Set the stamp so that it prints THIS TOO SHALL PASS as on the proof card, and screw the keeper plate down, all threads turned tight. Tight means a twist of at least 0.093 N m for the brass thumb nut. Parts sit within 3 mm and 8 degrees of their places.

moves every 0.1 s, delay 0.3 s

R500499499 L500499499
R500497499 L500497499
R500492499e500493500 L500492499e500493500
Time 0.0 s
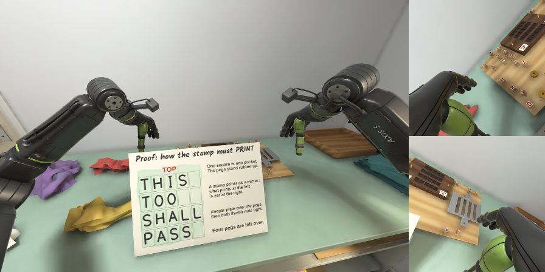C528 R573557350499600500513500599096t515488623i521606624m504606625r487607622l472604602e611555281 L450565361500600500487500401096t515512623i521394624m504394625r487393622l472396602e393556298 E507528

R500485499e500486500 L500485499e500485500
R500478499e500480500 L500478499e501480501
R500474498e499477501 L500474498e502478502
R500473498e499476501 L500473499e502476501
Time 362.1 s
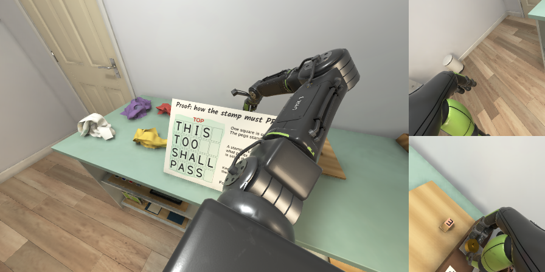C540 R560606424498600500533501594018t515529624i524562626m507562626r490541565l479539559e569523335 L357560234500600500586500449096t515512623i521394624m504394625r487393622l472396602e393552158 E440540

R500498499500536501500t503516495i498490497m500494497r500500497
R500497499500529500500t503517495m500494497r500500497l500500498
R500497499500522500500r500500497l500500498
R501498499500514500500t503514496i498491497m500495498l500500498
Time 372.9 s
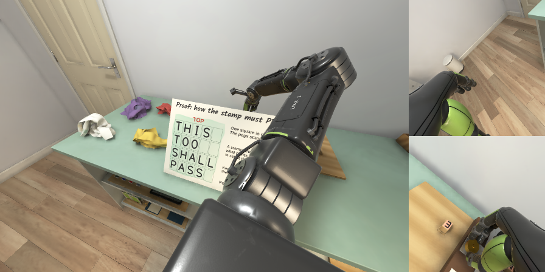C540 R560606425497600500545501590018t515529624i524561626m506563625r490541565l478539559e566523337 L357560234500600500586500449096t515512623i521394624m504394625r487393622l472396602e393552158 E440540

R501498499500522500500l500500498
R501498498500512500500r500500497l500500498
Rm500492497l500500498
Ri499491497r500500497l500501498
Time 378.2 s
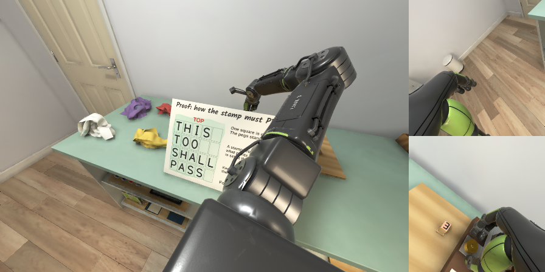C540 R560605425497600500527501596032t515523624i524570626m506571626r491540563l478539558e570524335 L357560235500600500586500449096t515512623i521394624m504394625r487393622l472396602e393552158 E440540

R499500499500491500500
hold
hold
R500498499t500503500i500496500m500496500
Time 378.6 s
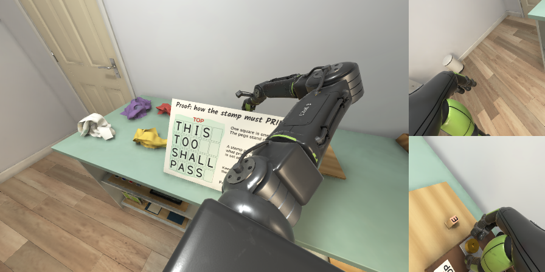C540 R560606425497600500497499600032t515523624i523570626m506571626r490540566l478539559e577531331 L357560235500600500586500449096t515512623i521394624m504394625r487393622l472396602e393552158 E440540

R500498499500501499500t500505500i500494500m501494500
R500498499500503499500
R500499499500505500500t500504500i500494500m500494500
R500499499500507500500t500504500i500494500m500494500
R500498499500512500500i500499499m500494499
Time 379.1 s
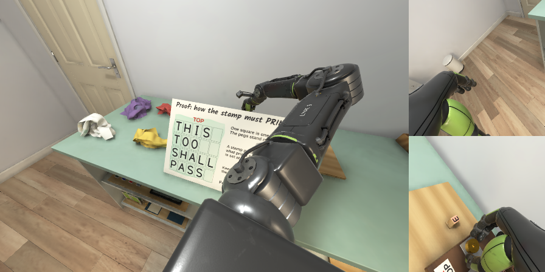C540 R560606425498600500497500600027t515526624i524567626m506568626r490540566l478539559e577531331 L357560234500600500586500449096t515512623i521394624m504394625r487393622l472396602e393552158 E440540

R500498499500518500500t500499500i500497499m500498499
R499498499500524500500t501506498i499495498m500496498r500500499
R499498499500528500500t502513496i499492498m499494497r500500497l501500497
R500499499500527500500t503518494i498490497m499491496
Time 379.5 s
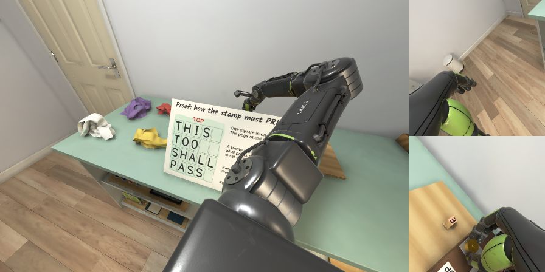C540 R560606425498600500510500600019t515529625i524563626m507562626r490540566l478539559e574527333 L357560234500600500586500449096t515512623i521394624m504394625r487393622l472396602e393552158 E440540

R500498499501523500500t504517495r500500497
R500498499501514500500t505517495r500500497l501501498
R500498499500505500500m500490496l501501498
Rt507517495i499493498r500500497l500501498
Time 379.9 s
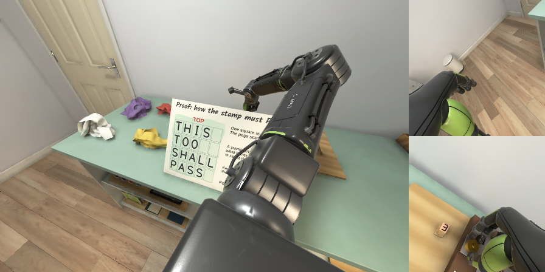C540 R560606425498600500550501587016t512530624i524561625m506562626r490540563l479539557e566523337 L357560234500600500586500449096t515512623i521394624m504394625r487393622l472396602e393552158 E440540

hold
Rt506514496i499494498m499492496l500500498
R500498499500499500500t502506499i499497499m499496499l501500500
R500498499500496500500t499499500i499501500m500501500r500500501
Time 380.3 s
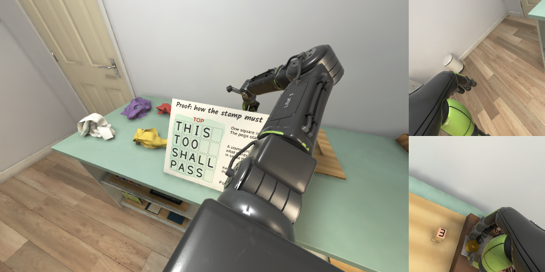C540 R560606425498600500557501582016t512530624i524560625m507562626r490540560l479540554e566523338 L357560234500600500586500449096t515512623i521394624m504394625r487393622l472396602e393552158 E440540

R501497499500489500500t499497500i499503500m500503500l500500501
R501497498500481500500t500496500i500505500m501505500l500500501
R500498498500473500500t501493500i500508500m500508500r500500502l500500502
R500499499500469500500t502496500m500506500l501499503
